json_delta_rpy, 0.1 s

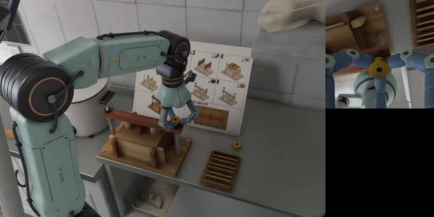R 354 -19 157, 0 2 -100, -47 -88 -1, 24, tips 0 -20 132, 17 10 132, -17 10 132. Base. Camera -167 -479 774, 56 54 -63, 64 -76 -9

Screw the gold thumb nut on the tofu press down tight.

{"arm": {"rotation": {"roll": -0.2, "pitch": -0.2, "yaw": -11.8}, "grip": 0.06}}
